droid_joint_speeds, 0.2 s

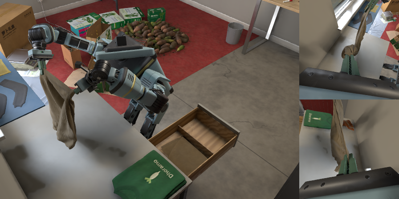R joints 148 32 -83 76 121 -76 -50, 567 -86 684, 31 61 -72, 90 6 44, 3. L joints -24 135 95 77 126 -86 -30, 523 210 727, 34 -58 -74, -93 -31 -19, 3. Torso joints 412. Base. Camera 916 1144 1558, -50 -54 -68, -75 66 2

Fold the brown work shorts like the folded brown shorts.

[0.07, -0.09, 0.02, -0.26, -0.06, -0.19, -0.23, 0.98, -0.04, -0.04, 0.03, 0.06, -0.06, 0.02, -0.39, 1.00, 0.000, 0.000, 0.000, 0.00]
